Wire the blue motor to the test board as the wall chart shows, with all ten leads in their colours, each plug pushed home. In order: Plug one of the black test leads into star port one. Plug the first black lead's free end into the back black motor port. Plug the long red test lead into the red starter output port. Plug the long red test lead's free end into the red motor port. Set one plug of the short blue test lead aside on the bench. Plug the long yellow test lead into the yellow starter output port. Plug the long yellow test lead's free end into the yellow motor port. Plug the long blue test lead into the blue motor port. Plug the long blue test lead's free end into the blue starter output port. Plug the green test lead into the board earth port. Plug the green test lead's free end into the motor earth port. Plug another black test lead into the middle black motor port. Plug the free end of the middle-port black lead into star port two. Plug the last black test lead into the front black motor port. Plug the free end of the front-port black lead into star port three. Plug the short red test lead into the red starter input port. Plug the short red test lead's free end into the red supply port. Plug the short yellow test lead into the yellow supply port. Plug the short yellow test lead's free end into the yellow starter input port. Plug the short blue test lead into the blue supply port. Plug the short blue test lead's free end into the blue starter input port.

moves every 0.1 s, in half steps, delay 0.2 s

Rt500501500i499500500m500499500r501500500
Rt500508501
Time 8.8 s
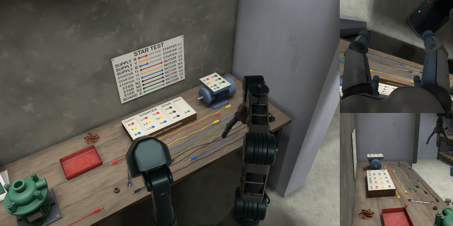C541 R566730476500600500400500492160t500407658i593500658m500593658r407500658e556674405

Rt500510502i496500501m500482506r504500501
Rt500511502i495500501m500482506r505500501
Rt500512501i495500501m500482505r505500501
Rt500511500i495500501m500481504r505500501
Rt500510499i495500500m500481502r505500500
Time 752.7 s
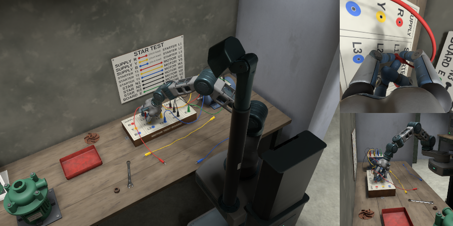C541 R447788575460586531515473595000t500483657i525500661m500476598r503500645e528695525

R498504499500514500500
Rt500497501
hold
hold
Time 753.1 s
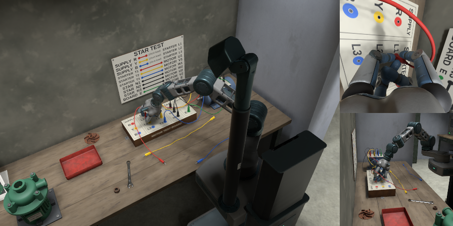C541 R447788575462587533522474594000t500483657i525500661m500476598r503500645e527695524

Rt500495501i501500500r487500507
Rt500493502i501500500r486500508
Rt500491502i499500500r485500509
Rt500490503r486500506
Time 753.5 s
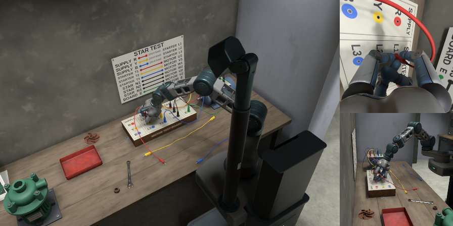C541 R447788575462586533522474594000t500482657i525500661m500476598r502500646e526695524

Rt500490504r489500503
Ri497500499r490500502
R500506497t500492505
Rt500494504i496500498r495500501
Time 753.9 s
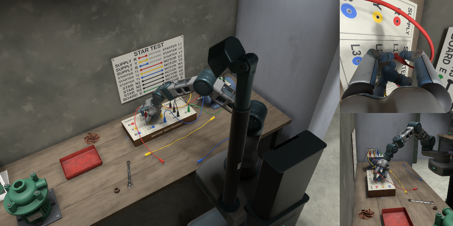C541 R447788575462586533522474594000t500479657i525500661m500476598r484500655e527695524

R500508497500500497500t500495504r493500501
Rt500496502r491500501
Rt500496501r491500502
Rt500495500i498500499r491500504
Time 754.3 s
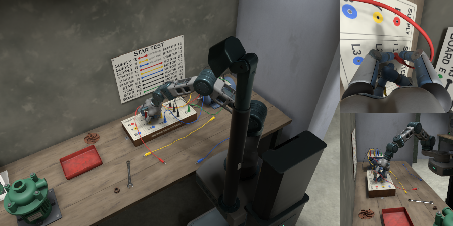C541 R447787575462587533522474594000t500480659i525500661m500476598r479500656e527695524

R500508500t500495499r494500504
R494502501503502487500
R490494502505506475500t500503499i500500501r500500501
R489486501507508470500t500507499r500500501
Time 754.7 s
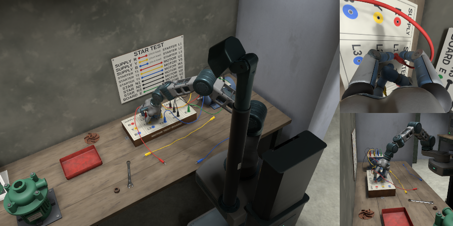C541 R447787574463587533522474594000t500478658i525500660m500476598r478500655e526695524

R490480502507508470500t500504500
R489480501506508471500
R490488499504506480500t500498500i500500499
hold
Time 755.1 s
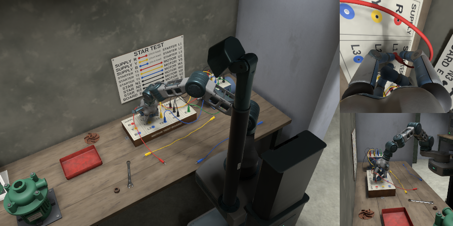C541 R446785575482591537519466592000t500482657i525500661m500476598r477500657e515696522

Rt500499500i503500498
Ri505500498
Ri503500498
R500500500i502500499
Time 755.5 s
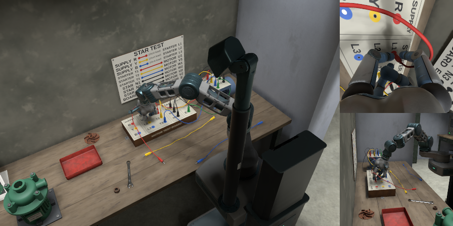C541 R445784575491592539519463591000t500480657i525500660m500476598r477500657e509697521

hold
R497496500501500496500
R493492499502502488500i502500499
R490488499504504480500
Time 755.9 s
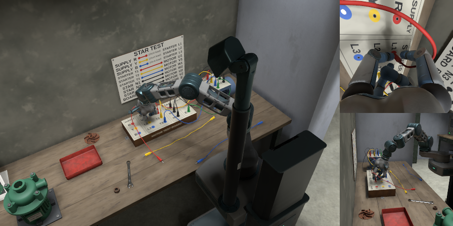C541 R445784575491592539519463591000t500480657i527500658m500476598r477500657e509697521

R490486499506506474500r501500501
R493488499505504481500i501500500
R497494497502502491500
hold
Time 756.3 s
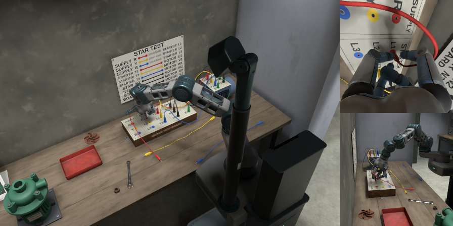C541 R444782575503591541516459590000t500480657i527500657m500476598r477500657e500699519

hold
hold
hold
hold
